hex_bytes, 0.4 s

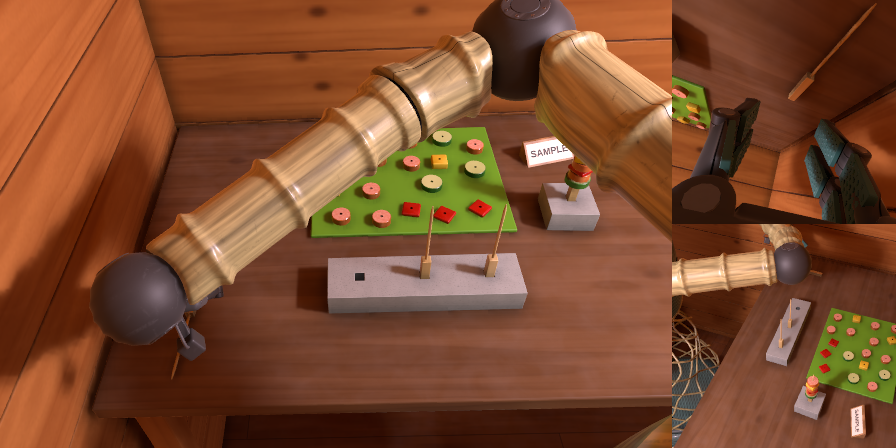R -223 592 473, -10 73 67, -99 0 -14, 60. Base. Camera 725, -3 72 69, 100 4 0

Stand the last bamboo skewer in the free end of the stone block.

7CD9359FC9946AF98677D800800800
